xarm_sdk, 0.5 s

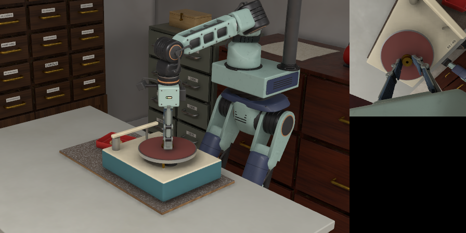R 628 220 139, -1 -1 -100, -64 -77 1, 40. Base. Camera 1704 1394 828, -64 -68 -36, -73 68 2
arm.set_servo_cartesian([627.6, 220.0, 139.1, 179.3, 0.3, -39.6])
arm.set_gripper_position(248)
base.move(0.0, 0.0, 0.0)

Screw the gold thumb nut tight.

arm.set_servo_cartesian([627.7, 220.1, 137.4, 179.8, -0.2, 24.3])
arm.set_gripper_position(250)
base.move(0.0, -0.1, 0.0)
